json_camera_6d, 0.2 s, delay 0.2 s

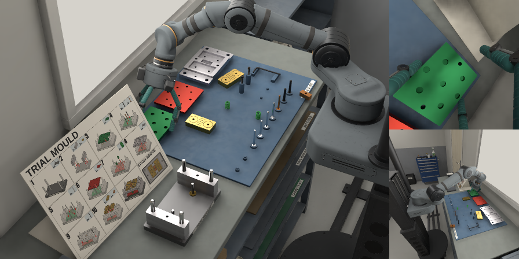R -146 -9 1933, -23 94 25, -41 14 -90, 127. Base. Camera 1331, -1 -74 -67
{"arm": {"position": [-0.146, -0.009, 1.933], "rotation": [0.881, 0.313, -0.355, -0.412, 0.139, -0.900], "gripper": 0.127}, "base": [0.000, 0.000, 0.000]}

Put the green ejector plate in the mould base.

{"arm": {"position": [-0.146, -0.019, 1.924], "rotation": [0.881, 0.314, -0.354, -0.412, 0.140, -0.900], "gripper": 0.117}, "base": [0.000, 0.000, 0.000]}
